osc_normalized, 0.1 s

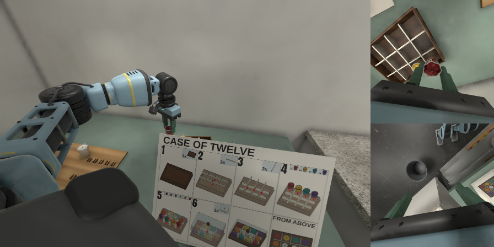R 330 -303 189, 0 1 -100, 0 100 1, 110. L 521 484 113, 1 -1 -100, 6 100 -1, 40. Base. Head 42 35. Camera 157 59 526, 61 55 -57, 67 -74 0

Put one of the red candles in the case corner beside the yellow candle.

[0.000, 0.000, 0.000, 0.000, 0.000, 0.000, -1.00, 0.004, 0.004, -0.067, 0.000, 0.000, 0.000, 0.41, 0.000, 0.000, 0.000, 0.000, 0.000]
